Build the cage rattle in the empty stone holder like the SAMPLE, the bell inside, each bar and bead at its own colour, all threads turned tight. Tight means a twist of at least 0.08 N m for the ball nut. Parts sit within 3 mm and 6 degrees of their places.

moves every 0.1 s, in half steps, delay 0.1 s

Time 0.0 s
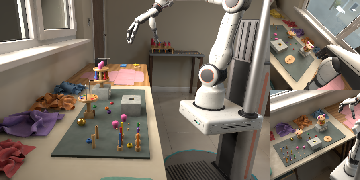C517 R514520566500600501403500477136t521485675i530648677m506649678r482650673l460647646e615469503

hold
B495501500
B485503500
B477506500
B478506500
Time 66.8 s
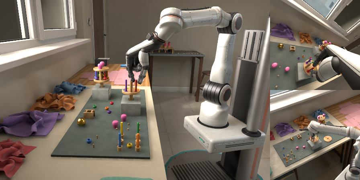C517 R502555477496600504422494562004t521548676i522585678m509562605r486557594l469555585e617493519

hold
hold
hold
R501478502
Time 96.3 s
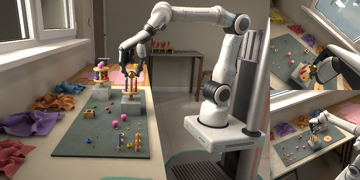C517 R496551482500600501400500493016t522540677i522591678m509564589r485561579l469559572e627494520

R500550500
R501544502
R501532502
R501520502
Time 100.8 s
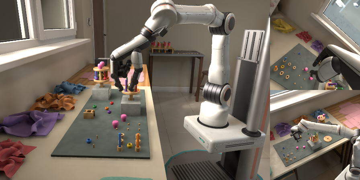C517 R491553434500600502400500498005t522547676i522585678m508561605r486557594l470555585e604493508

R490534406498504501500m500500501r500500501
R489536408497504502500l500500501
R489540408i500501500
R491540417498502501500
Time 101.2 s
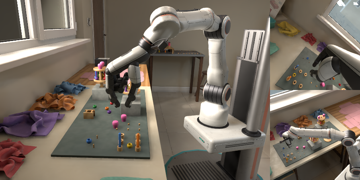C517 R489561413500600502400500502004t521548677i522584678m509562606r486557594l470555585e593497495

R492542431497504499500
R496542457
R498536482
R501520497
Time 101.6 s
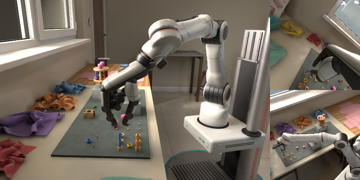C517 R488571399500600501400500504004t521548677i523584678m508562606r486557594l470555585e587503483

R502504503
hold
hold
hold
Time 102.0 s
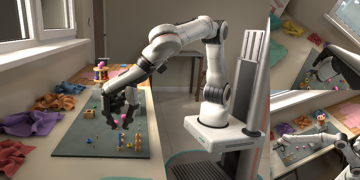C517 R488573399500600501400500504004t521548677i523584678m508562606r486557594l470555585e587503483

hold
R501496504
hold
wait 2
R501514502
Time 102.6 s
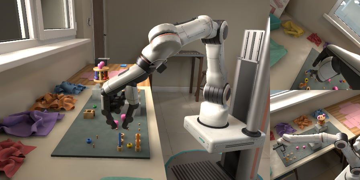C517 R488573400500600500400500504004t521548677i523584678m508562606r486557594l470555585e587503484

R503532501
R504540502
R502532503
R501516504
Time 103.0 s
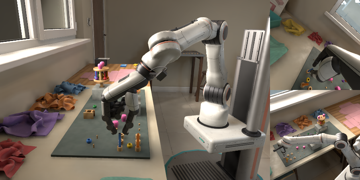C517 R488578399500600501400500503004t521548677i523584678m508562606r486557594l470555585e586503483

R501504502
hold
Rt500503500i500498500
Rt500505500i500496500
Rt500505500
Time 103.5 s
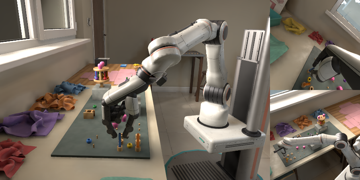C517 R488581399500600500400500503003t522548677i523584678m508562606r486557594l470555585e586503483

Rt500505500i500496500
Rt499504500i500496500
Rt499500500i500499500
Rt501504498i501496498m500500499r500500499l500500499
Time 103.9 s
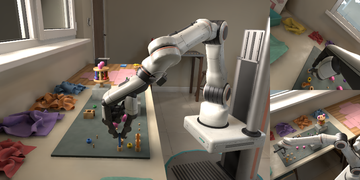C517 R488581399500600500400500503000t521553677i523580678m508562606r486557594l470555585e586503483

Rt501508497i501492497m500500495r500500496l501500496
Rt502511496i502490496r500500496
Rm500500495r500500496l501501496
Rt501510497m500500496r500500496l501501496
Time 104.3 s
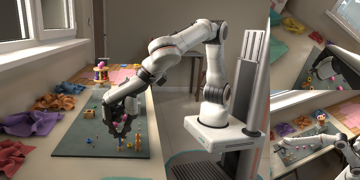C517 R488581399500600500400500503000t522554676i523579678m509562602r486557591l470555582e586503483

Ri501491497m500500496r500500496
Rm500500496r500501496l500501497
R499494503m500500496r500501496l500501497
R501476504m500500496r499501496l500501497
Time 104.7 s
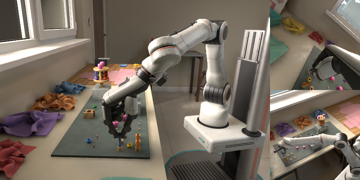C517 R488581400500600500400500503000t522555676i523579677m509562597r486557586l470557577e586503483

R501456512501498502500m500500496r499501496l500501497
R502440535501496502500m500500496
R504438560500494500500m500501496r500502498l500501498
R503436577499492498500
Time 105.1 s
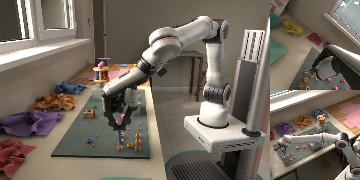C517 R488573403499600501400499502000t521555676i523579677m509563592r486558581l469558573e588501486

R502438585499490498500
R502442590500490500500r499502499
R502442590500492500500
R503444592502492499500
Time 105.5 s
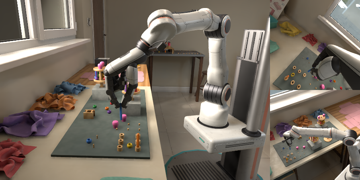C517 R488560420499600500400499495000t521555676i523579677m509564589r486560580l469559572e596496499

R504446593502492499500
R503448592500492500500
R502450593500492500500
R501454595502490499500
